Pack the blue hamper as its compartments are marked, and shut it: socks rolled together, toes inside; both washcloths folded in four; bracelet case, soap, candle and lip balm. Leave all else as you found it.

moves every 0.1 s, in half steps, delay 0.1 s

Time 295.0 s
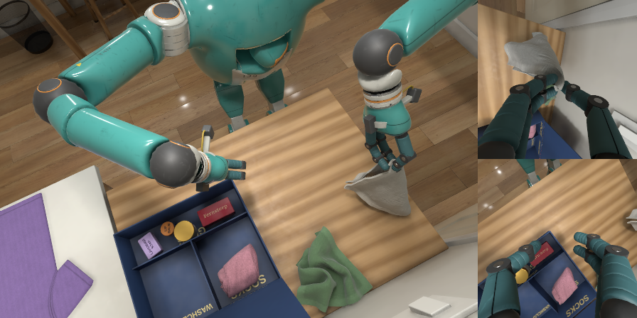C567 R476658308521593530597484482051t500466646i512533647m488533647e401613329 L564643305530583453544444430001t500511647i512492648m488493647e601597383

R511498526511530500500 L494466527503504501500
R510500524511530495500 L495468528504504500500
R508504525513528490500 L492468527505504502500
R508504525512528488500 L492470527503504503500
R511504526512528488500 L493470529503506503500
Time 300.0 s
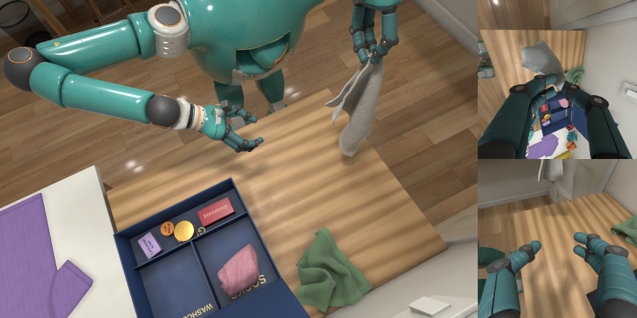C567 R494666337581558506511495401051t500466646i512533647m488533647e376616353 L551611345514592464532462413001t500511646i512492648m488493647e603582402

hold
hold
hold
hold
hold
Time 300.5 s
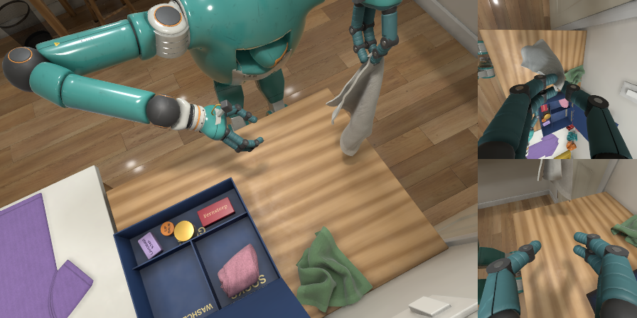C567 R494666337581558506511495401051t500466646i512533647m488533647e376616353 L551611345514592464532462413001t500511646i512492648m488493647e603582402

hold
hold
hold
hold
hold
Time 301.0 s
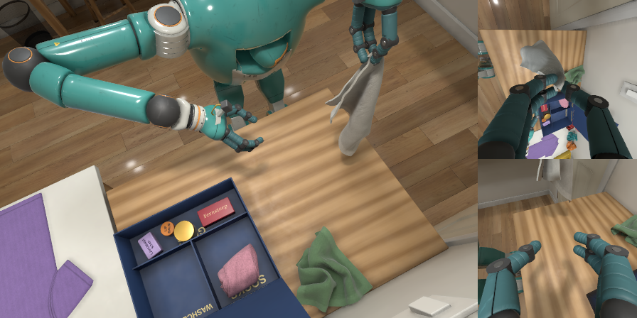C567 R494666337581558506511495401051t500466646i512533647m488533647e376616353 L551611345514592464532462413001t500511646i512492648m488493647e603582402

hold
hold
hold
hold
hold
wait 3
